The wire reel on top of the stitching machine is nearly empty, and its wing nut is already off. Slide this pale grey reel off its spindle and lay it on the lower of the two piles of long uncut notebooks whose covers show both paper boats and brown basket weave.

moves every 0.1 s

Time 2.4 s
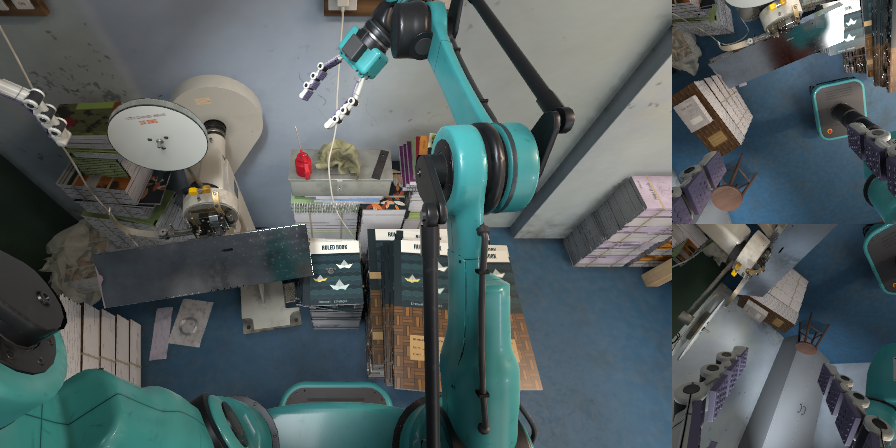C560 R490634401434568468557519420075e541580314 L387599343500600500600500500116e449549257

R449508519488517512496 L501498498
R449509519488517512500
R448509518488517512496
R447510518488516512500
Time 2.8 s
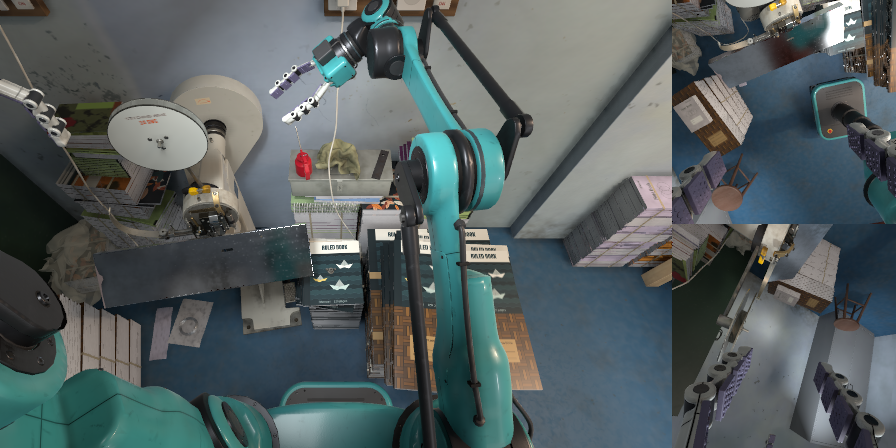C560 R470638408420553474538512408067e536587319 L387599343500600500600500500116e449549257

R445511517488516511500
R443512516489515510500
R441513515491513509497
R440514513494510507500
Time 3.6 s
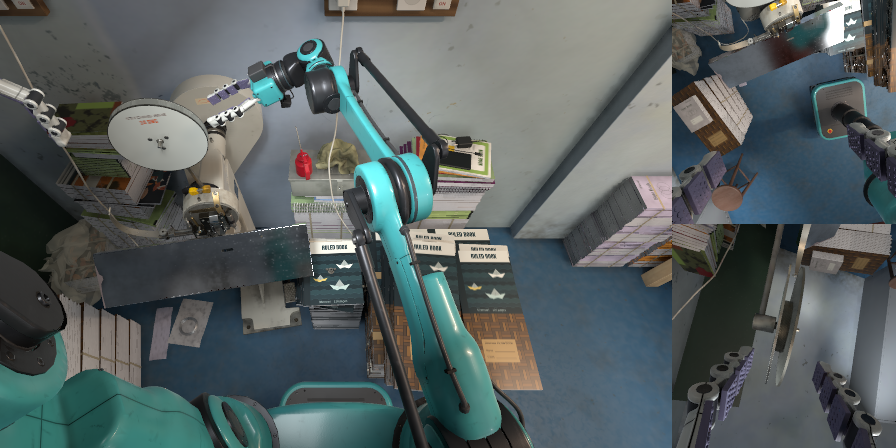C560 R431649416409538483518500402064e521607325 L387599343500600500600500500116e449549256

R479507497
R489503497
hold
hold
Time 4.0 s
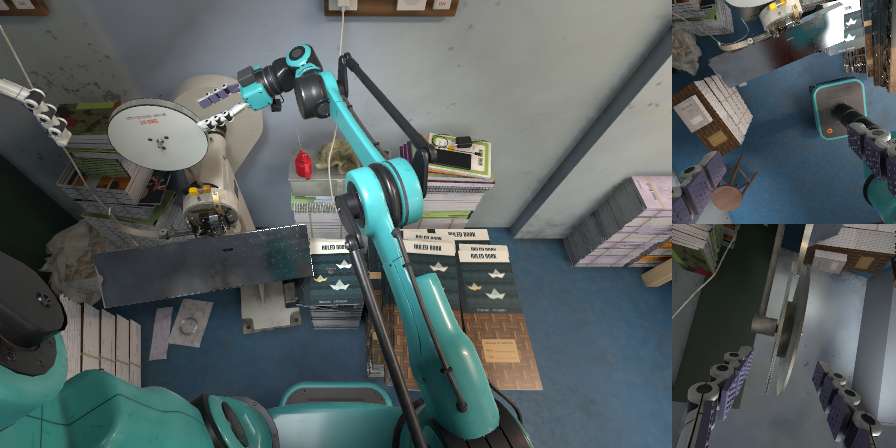C560 R425651416409537484517500401064e518609326 L387599343500600500600500500116e449549257

hold
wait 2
R502497498
R503496497
hold
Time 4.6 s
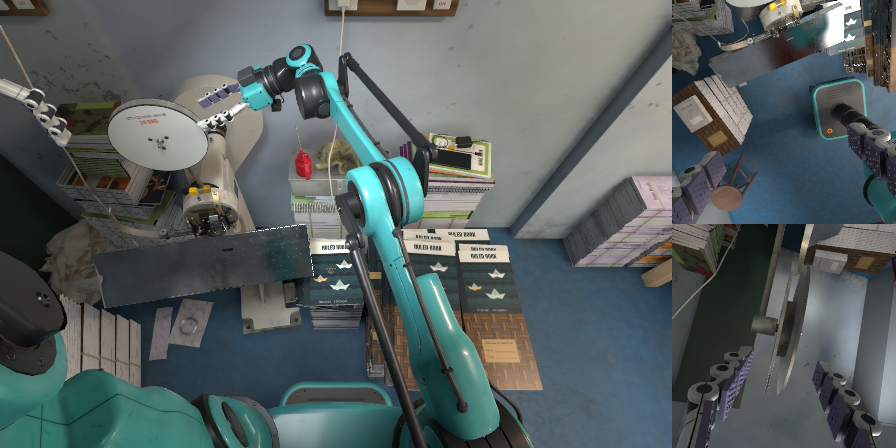C560 R425651415409537484517500401064e519609325 L387599343500600500600500500116e449549257

hold
hold
R497499498500500499500
R492500497500500498500
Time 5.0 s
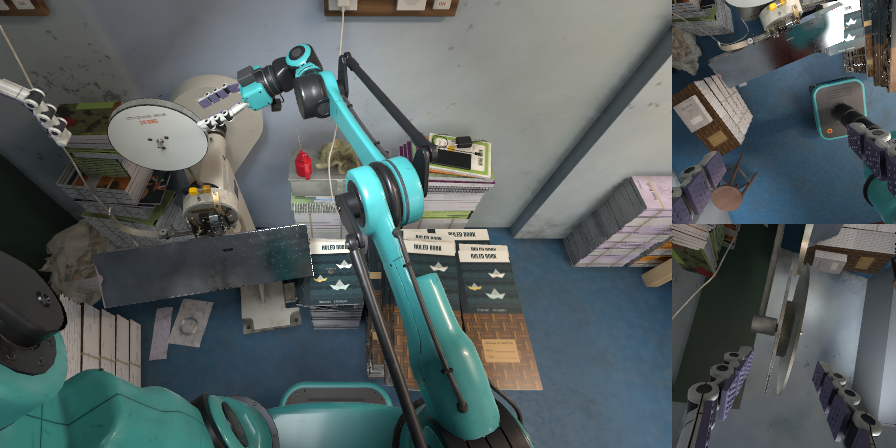C560 R425651415409538484517500401064e518608325 L387599343500600500600500500116e449549257

R484502496501500495500
R480504495502500492500
R481505495502500493500
R487504496501500495500
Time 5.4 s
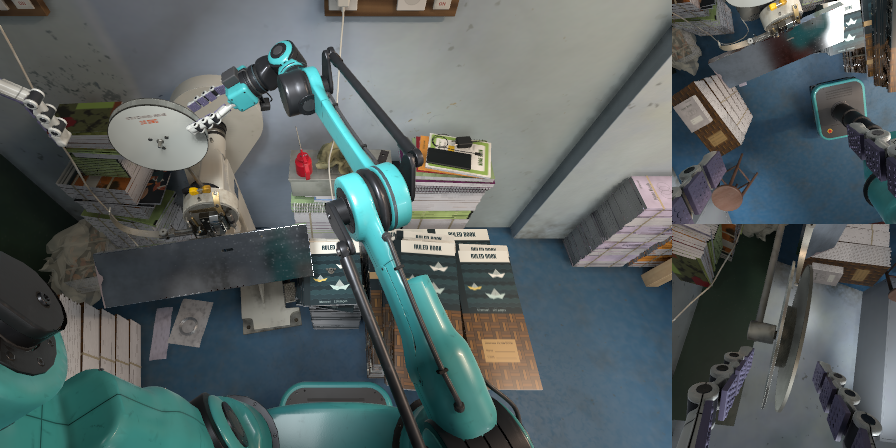C560 R418653414412546485517500401064e515611325 L387599343500600500600500500116e449549257

R494502497
R499500498
hold
R501498498500501500460
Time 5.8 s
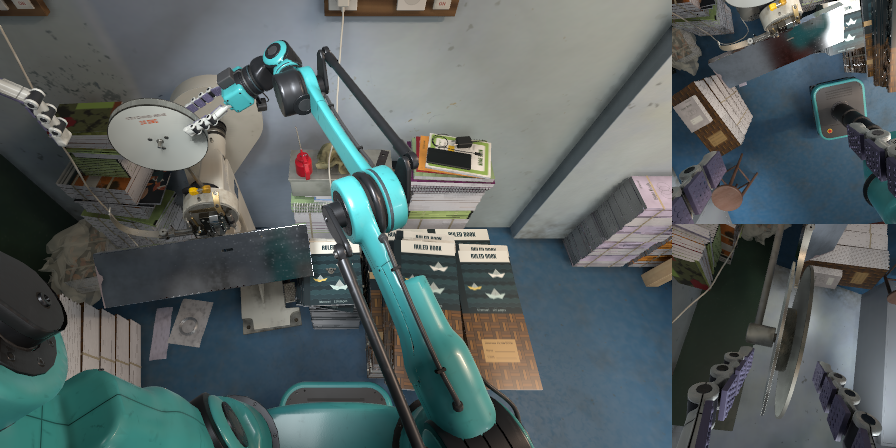C560 R417654414413547485517500402064e513613325 L387599343500600500600500500116e449549256

R501498498500501500460
R501498498500500500460
hold
R502498499500500500460
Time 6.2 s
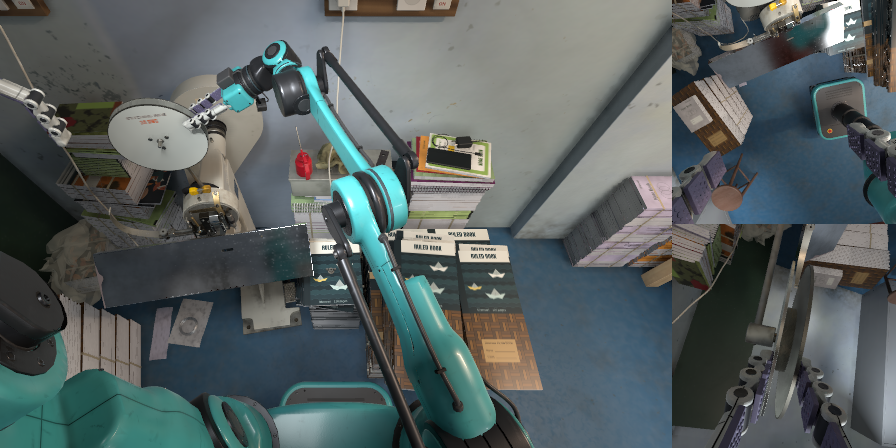C560 R417654414413547485517500401026e513613325 L387599343500600500600500500116e449549257

R502498499500500500474
R502498498
hold
hold
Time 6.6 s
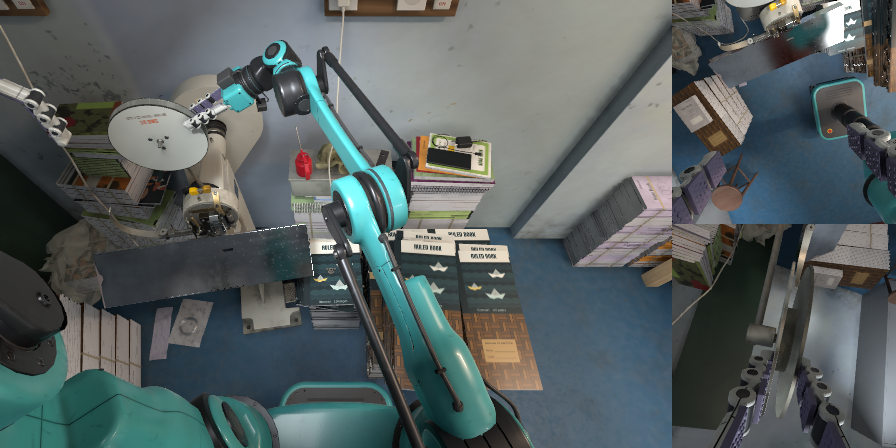C560 R417654414413547485517500401023e513613325 L387599343500600500600500500116e449549257

hold
R501497497501500498500
R501495495501500496500
R499492492502500493500
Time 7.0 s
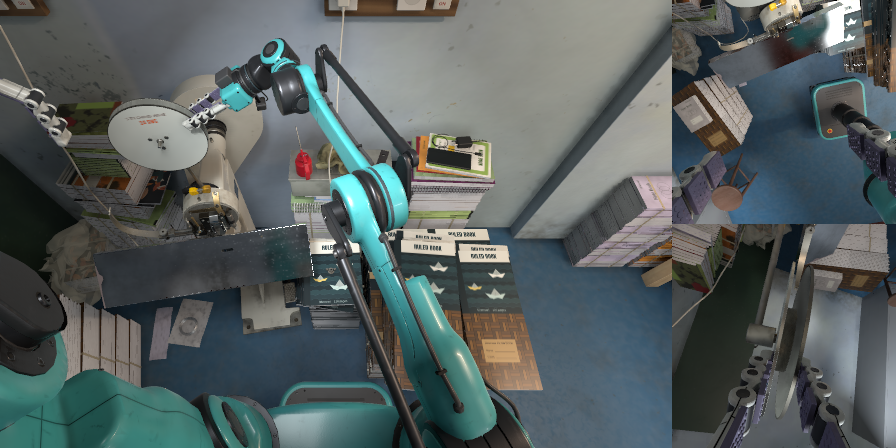C560 R416653414414550486516500401023e513611324 L387599343500600500600500500116e449549256

R498490488502499490500
R497488485502499488500
R496487483502499487500
R496487482502500487500
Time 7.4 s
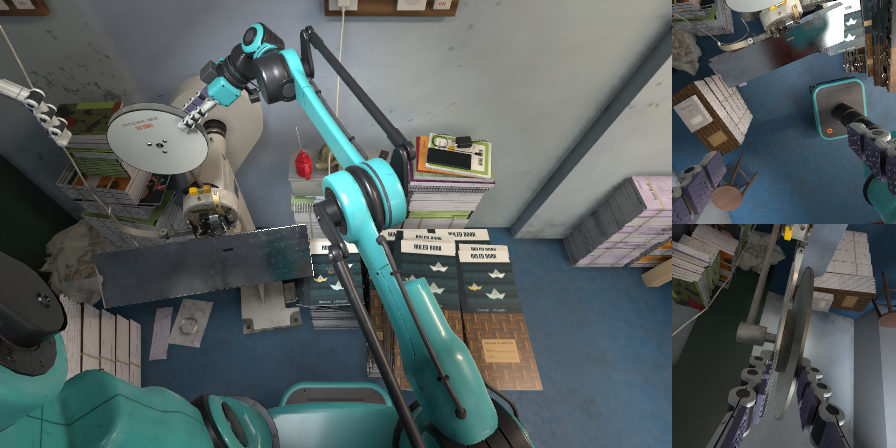C560 R415650410422561487516500401023e511605321 L387599343500600500600500500116e449549256

R495487480502499487500
R495488479502499487500
R495488478502500487500
R495487476502500487500
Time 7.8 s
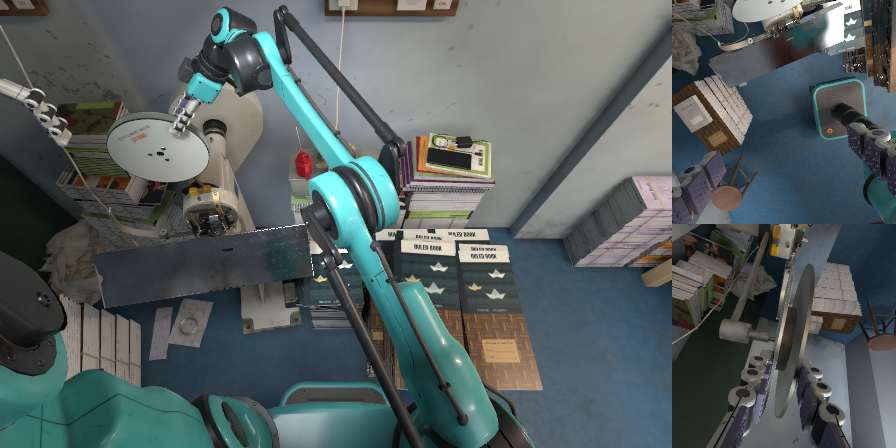C560 R413647402436576490516500401024e507599316 L387599343500600500600500500116e450549256

R496487472502500486500
R498486468502500483500
R500485466503500481500
R504484466504500480500
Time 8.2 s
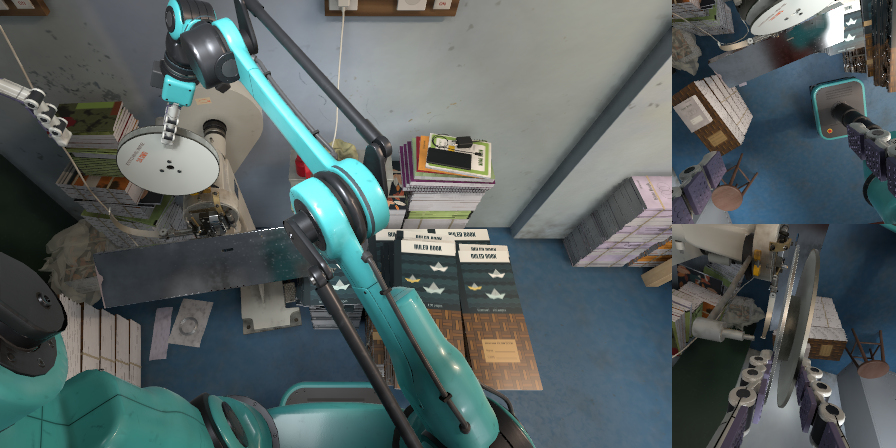C560 R411644393453588492516500401023e503593309 L387599343500600500600500500116e450549256

R509485468504500480500
R519487470504500479500
R529489473503500479500
R541491477503500479500
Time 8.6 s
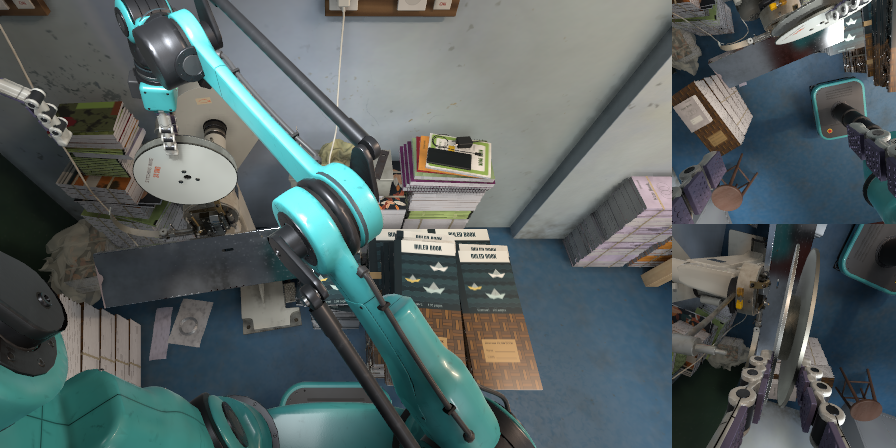C560 R418640382482598497516500401023e500587302 L387599343500600500600500500116e450549257

R552493481503499480500
R561495486502499485500
R566498489501500491500
R569500492
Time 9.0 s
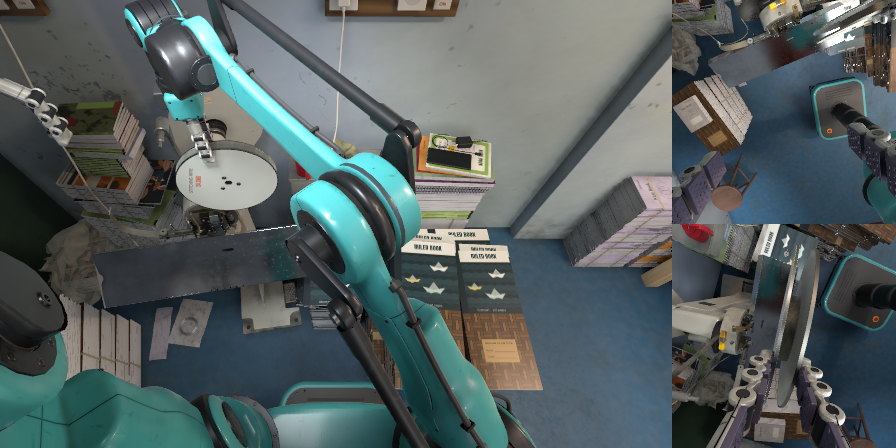C560 R439640378498600500517500401023e506574294 L387599344500600500600500500116e450549257

R570501494500500498500
R569502496
R568503496
R568504497
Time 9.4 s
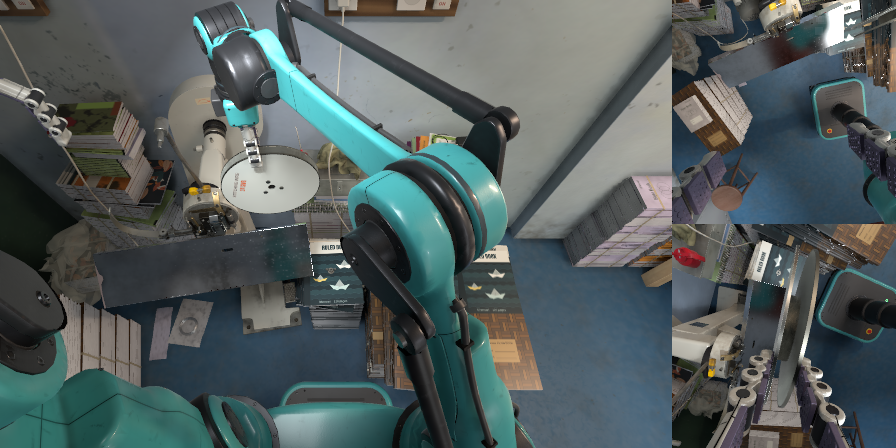C560 R463642376499600500517500401023e519563287 L387599344500600500600500500116e449549257

R568505497
R568505497
R568506497
R568507498
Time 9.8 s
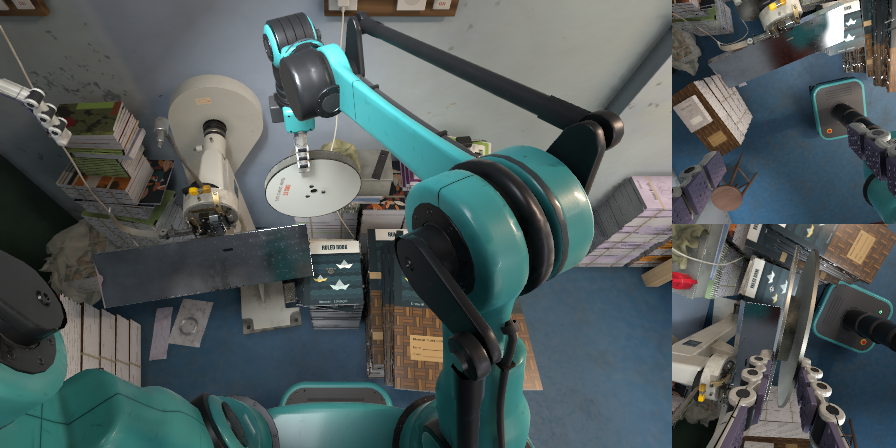C560 R486646376499600500517500401023e529557282 L387599344500600500600500500116e449549257

R568507498
R567508499
R567508499
R567509498501500499500
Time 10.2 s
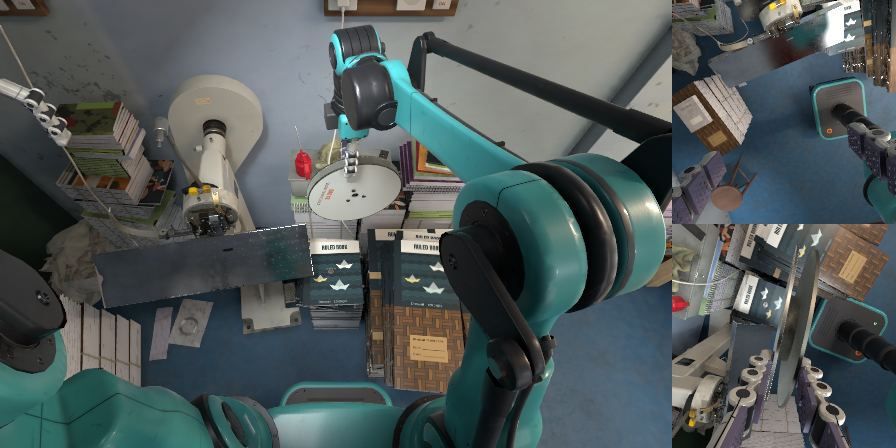C560 R507649376499600500517500402023e536554278 L387599344500600500600500500116e449549257

R567509497502500499500
R566509496504499500500
R566509494505498500500
R566510493506497500500
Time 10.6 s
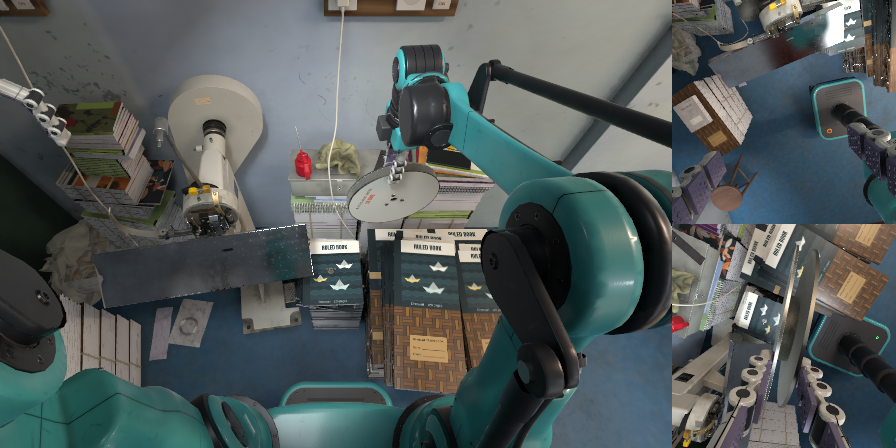C560 R534655375497600505519505402023e543552275 L387599344500600500600500500116e448549257

R565510492507497501500
R565511492508497501500
R565511492508497501500
R565512492507497500500
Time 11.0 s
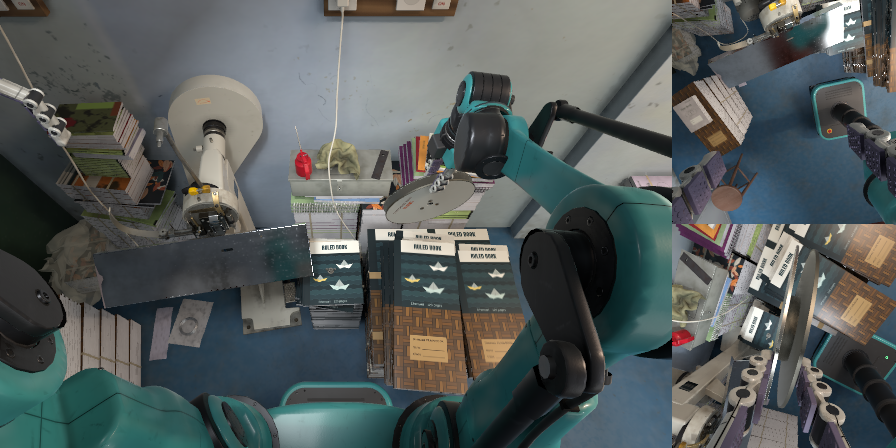C560 R557660373494599515523516404023e548551271 L387599344500600500600500500116e448549257

R564512492507497501500
R564513492508497501500
R564513491508498501500
R564513491508498500500
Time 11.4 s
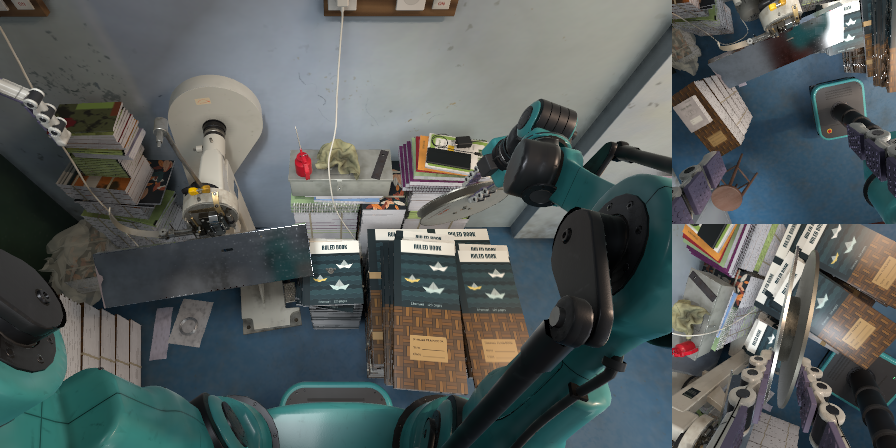C560 R580666371490597524526525407023e554552272 L387599344500600500600500500116e448549257

R563513491508497500500
R563514491508497500500
R563514490508497501500
R563515490508498501500
